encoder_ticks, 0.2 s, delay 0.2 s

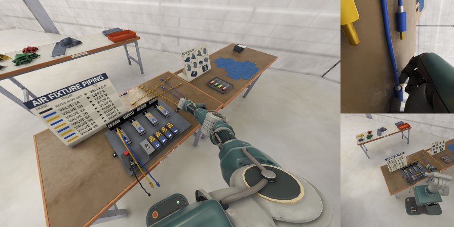R joints 49 28 -59 33 6 -86 59, 536 -488 861, -59 -40 -70, 54 -84 3, 15, tips 16 26 106, 17 68 108, 6 44 74, -10 40 66, -21 39 59. Torso joints 845. Base. Head -23 50. Camera 124 -33 1561, 59 -25 -77, -39 -92 0
2601,2372,1378,2429,2122,1074,2714,15,16,26,106,17,68,108,6,44,74,-10,40,66,-21,39,59,845,0,0,2048,1788,2622

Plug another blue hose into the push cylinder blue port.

2608,2358,1379,2395,2123,1086,2709,8,18,30,106,18,62,108,6,44,74,-10,40,66,-21,38,59,844,0,0,2048,1789,2620
